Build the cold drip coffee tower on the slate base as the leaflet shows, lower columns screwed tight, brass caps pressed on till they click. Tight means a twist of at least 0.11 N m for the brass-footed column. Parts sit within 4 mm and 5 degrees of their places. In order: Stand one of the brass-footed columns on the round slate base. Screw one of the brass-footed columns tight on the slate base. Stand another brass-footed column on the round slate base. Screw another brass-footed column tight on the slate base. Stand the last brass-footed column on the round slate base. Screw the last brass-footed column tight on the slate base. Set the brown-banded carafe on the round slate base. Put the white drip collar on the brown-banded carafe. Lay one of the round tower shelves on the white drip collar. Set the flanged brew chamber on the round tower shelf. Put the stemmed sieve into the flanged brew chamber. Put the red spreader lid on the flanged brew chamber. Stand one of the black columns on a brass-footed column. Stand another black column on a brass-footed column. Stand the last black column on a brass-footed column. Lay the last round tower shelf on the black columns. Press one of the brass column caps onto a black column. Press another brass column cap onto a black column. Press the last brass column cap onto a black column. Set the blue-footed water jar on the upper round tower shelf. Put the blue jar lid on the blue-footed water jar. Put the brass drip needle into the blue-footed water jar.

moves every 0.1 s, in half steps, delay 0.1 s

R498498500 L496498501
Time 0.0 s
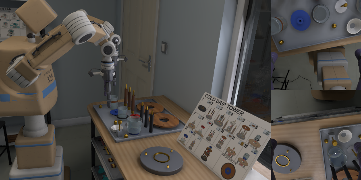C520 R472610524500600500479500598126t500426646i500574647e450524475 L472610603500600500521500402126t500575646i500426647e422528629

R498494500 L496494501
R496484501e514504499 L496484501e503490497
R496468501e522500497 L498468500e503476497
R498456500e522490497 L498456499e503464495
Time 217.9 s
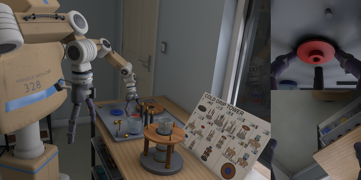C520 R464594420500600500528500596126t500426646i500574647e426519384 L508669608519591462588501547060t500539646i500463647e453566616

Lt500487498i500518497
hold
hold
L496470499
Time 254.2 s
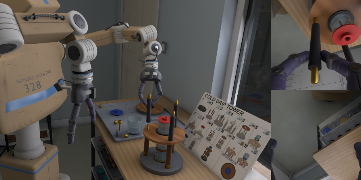C520 R464594420500600500528500596126t500426646i500574647e425519384 L520603499499591458600500496013t500513645i500484646e483538568

hold
L496498501
L497498503
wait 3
L496500501500500502500
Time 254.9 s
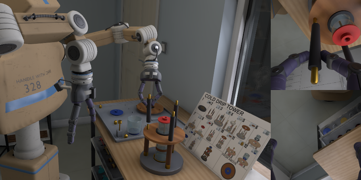C520 R464594420500600500528500596126t500426646i500574647e426519384 L520603499499591458600500496013t500513645i500484646e483538569

L498504500501500504500
L498508499501500506500
L498510499
L498510500
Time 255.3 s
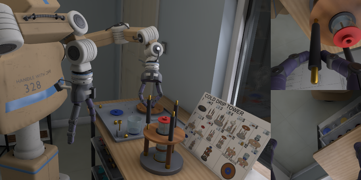C520 R464594420500600500528500596126t500426646i500574647e425519384 L520604499496591458600503496013t500513645i500484646e483538567

L496508501
L496506501
L496506501
L498508500
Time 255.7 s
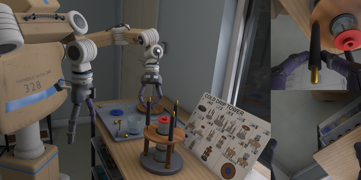C520 R464594420500600500528500596126t500426646i500574647e425519384 L520607499496591458600503496013t500513645i500484646e483539567

L498508499
L496508499
L496508501
L496508501
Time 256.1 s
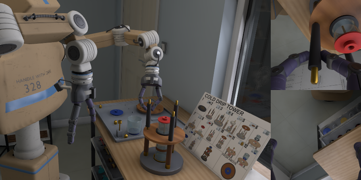C520 R464594420500600500528500596126t500426646i500574647e425519384 L520609499496591458600503496013t500513645i500484646e484541567

L496508501
L496508499
L496508499
L496508499
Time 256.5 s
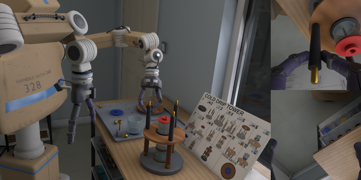C520 R464594420500600500528500596126t500426646i500574647e426519384 L520611499496591458600503496013t500513645i500484646e484542567

hold
hold
L496498501
Lt500476488
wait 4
L498496500t500485493i500525488
Lt500497499i500505499
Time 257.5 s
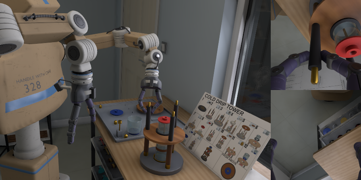C520 R464594420500600500528500596126t500426646i500574647e426519384 L520612499496591458600503496013t500514645i500485646e484543567

Lt500502500i500499500
Lt500503500i500496500
Lt500503500i500496500
hold
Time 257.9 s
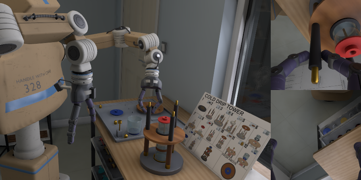C520 R464594420500600500528500596126t500426646i500574647e425519384 L521612499496591458600503496019t500517645i500482646e484542567

L496494501t500506500i500496500
L496474507500498500500t500506500i500496500
L496458517500492500500
L496466544500480500500t500503500
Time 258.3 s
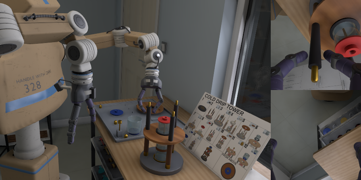C520 R465594420500600500528500596126t500426646i500574647e425519384 L521610500496591458600503497028t500522646i500478646e484542568

L496490571500470500500t500507500i500494500
L497512591500462500500t500518500i500482500
L498526603500458500500t500520500i500480500
L497532608502456500500t500514500
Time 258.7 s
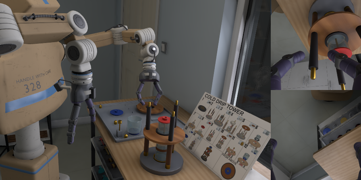C520 R464594420500600500528500596126t500426646i500574647e425519384 L521607512505591458599502516044t500531646i500471647e480542581

L496532604502456500500i500492500
L496534604502454500500
L498534603502454500500
L497532601502456500500
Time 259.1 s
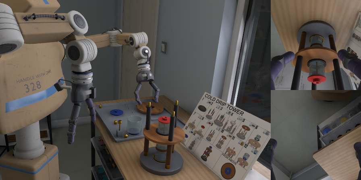C520 R464594420500600500528500596126t500426646i500574647e426519384 L521615535518591463588502547073t500545646i500456647e471549600

L498532603502456500500
L498532603502456500500
L498532603502456500500
L497532601502456500500
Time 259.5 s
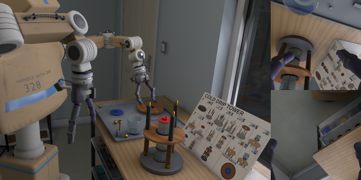C520 R464594420500600500528500596126t500426646i500574647e426519384 L521623559530591472567501574074t500545646i500455647e458555613

L498532603502454500500
L498532603500454500500
L498532603501454498500
L500530603501454498500
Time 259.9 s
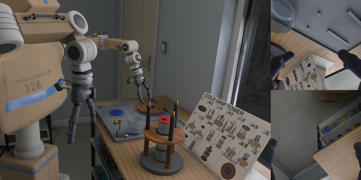C520 R464594420500600500528500596126t500426646i500574647e426519384 L521629578536591481543501590074t500545646i500455647e450557618

L500530603501454498500
L499532601502454500500
L497532601502456500500
L498532603502454500500
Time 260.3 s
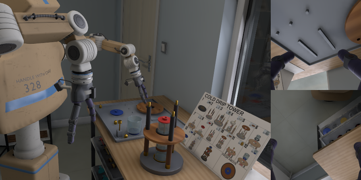C520 R464594420500600500528500596126t500426646i500574647e426519384 L522637600541591494512501599074t500545646i500455647e444559622

L499530601501456498500
L500532603501454498500
L500530603501454498500
L501530600502454500500
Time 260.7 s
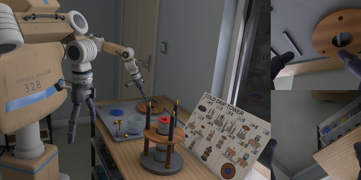C520 R464594420500600500528500596126t500426646i500574647e426519384 L522644622541591508480500598074t500545646i500455647e443560622

L501532602502454500500e539508483
L502532594501458498500
L503532590501460498500
L498538560502472500500
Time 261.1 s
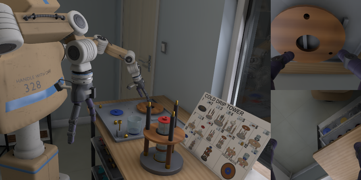C520 R465594420500600500528500596126t500426646i500574647e426519384 L523651644536591520450500587074t500545646i500455647e449562619

L499540531502484500500
L498524509
hold
L497496497501500498500
